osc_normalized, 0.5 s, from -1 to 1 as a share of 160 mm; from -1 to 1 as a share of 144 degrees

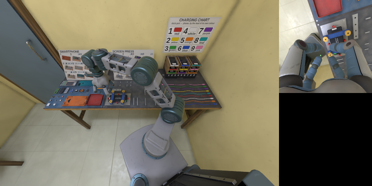R 497 156 191, -1 0 -100, 5 -100 0, 36, tips 0 -28 157, 28 0 157, 0 27 157, -28 0 157. Base. Head -27 52. Camera 7 130 717, 55 -28 -79, -45 -89 0

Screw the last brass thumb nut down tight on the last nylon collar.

done
